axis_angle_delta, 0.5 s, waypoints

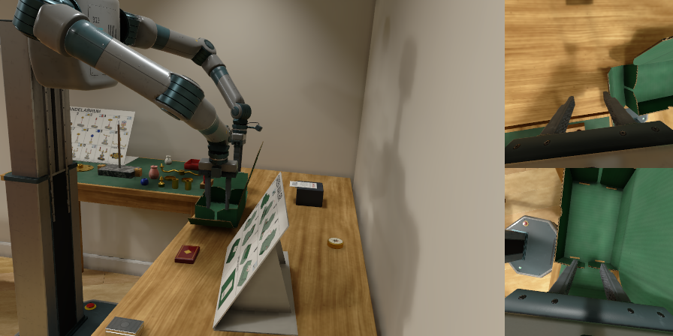R 494 84 81, 0 11 -99, 100 5 0, 55. L 485 463 105, 0 -13 -99, 6 -99 13, 70. Base. Camera 821 -1318 610, -14 95 -26, 98 16 6

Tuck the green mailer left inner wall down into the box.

right position: 0.0 -0.1 -0.8; rotation: -0.43 0.83 -0.36 0.1; gripper: 5.6
left position: 0.6 -7.9 2.3; gripper: 7.0
base: 0.0 0.0 0.0
